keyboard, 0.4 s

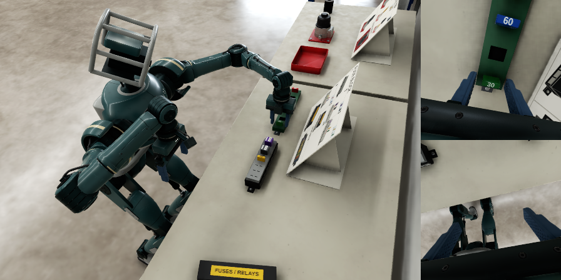R -172 767 716, 0 100 0, -42 0 -91, 110. L 209 973 1110, 0 100 0, 91 0 -41, 50. Base. Camera 1012, -6 69 72, 100 8 0

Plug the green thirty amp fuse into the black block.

L> x50
